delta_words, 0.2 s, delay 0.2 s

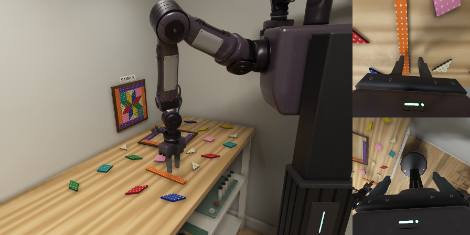R 435 56 1014, 0 100 0, 100 0 -6, 110. L -29 488 780, 0 100 0, 66 1 75, 35. Base. Camera 528, -1 33 94, 100 4 0

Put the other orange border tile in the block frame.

R left 1 away 1 L right 6 down 6 near 32 ccw 5 B500500500
